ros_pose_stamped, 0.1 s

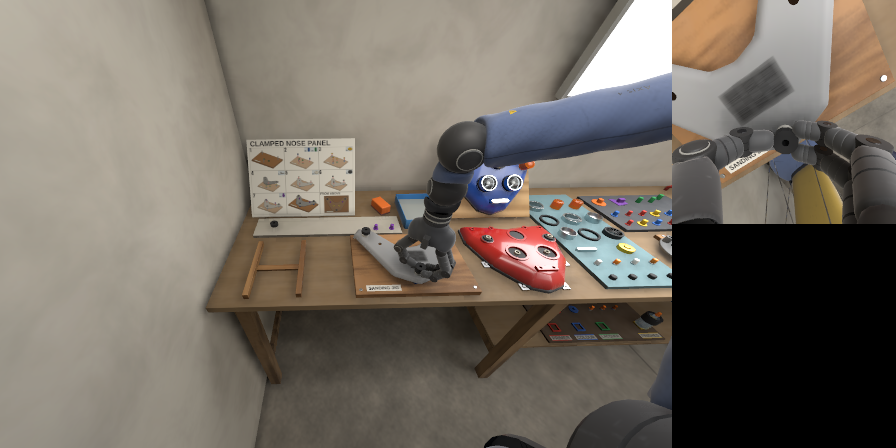R 531 -325 72, 0 0 -100, -72 -70 0, 19, tips 0 -22 158, 15 19 159, -15 20 160. Base. Camera 139 -22 599, 76 -13 -64, -17 -99 0
pose: {position: {x: 0.5314, y: -0.3246, z: 0.0722}, orientation: {x: -0.921, y: 0.390, z: 0.001, w: 0.002}}
gripper: {position: 0.0187}
thumb: {thumb_x: 0.0000, thumb_y: -0.0220, thumb_z: 0.1578}
index: {index_x: 0.0152, index_y: 0.0188, index_z: 0.1593}
middle: {middle_x: -0.0152, middle_y: 0.0196, middle_z: 0.1598}
base: {forward: 0.0000, left: 0.0000, turn_left: 0.000}

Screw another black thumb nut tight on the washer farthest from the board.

pose: {position: {x: 0.5325, y: -0.3247, z: 0.0728}, orientation: {x: -0.817, y: 0.577, z: 0.001, w: -0.002}}
gripper: {position: 0.0037}
thumb: {thumb_x: 0.0000, thumb_y: -0.0157, thumb_z: 0.1544}
index: {index_x: 0.0152, index_y: 0.0122, index_z: 0.1563}
middle: {middle_x: -0.0152, middle_y: 0.0119, middle_z: 0.1566}
